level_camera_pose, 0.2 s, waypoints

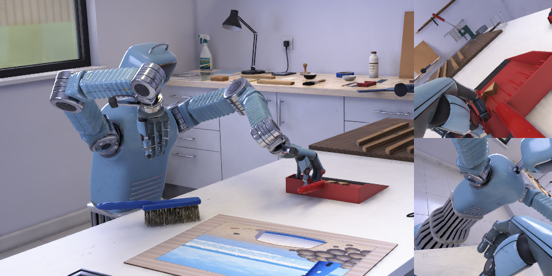R -174 399 1802, 4 99 -16, -7 16 98, 75, tips 16 44 128, 25 135 127, 7 135 127, -11 135 122, -28 138 106. L 278 560 1995, 0 100 1, -75 1 -67, 0, tips 17 -79 125, 25 -95 126, 6 -93 125, -12 -89 120, -28 -92 106. Camera 598, -1 20 98, 100 5 0
R456600700504599484493516598075t500500500i500500500m500500500r500500500l500500500 L570640749500600501425501433000t500500500i500500500m500500500r500500500l500500500

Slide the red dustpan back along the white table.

R457600700504599484493516598075t500499500i500501500 L570640749500600500425500434003t500503500i500496500m501496500r500497500l500496500
